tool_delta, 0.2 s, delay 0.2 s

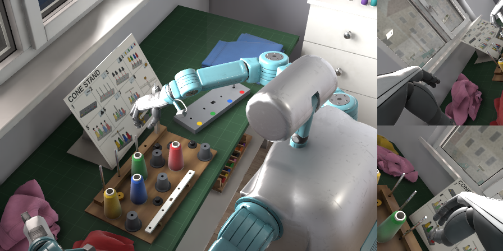R -138 1118 1186, -19 98 3, -97 -19 12, 19, tips 15 30 125, 24 63 125, 7 64 125. L -348 1037 690, -19 93 31, 53 36 -77, 96, tips 15 12 123, 21 -106 124, 4 -106 125. Base. Camera 2034, 0 69 73, 100 0 0

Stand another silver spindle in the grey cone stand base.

R523520505499501498501t500500500i500500500m500500500 L500500500500500500500
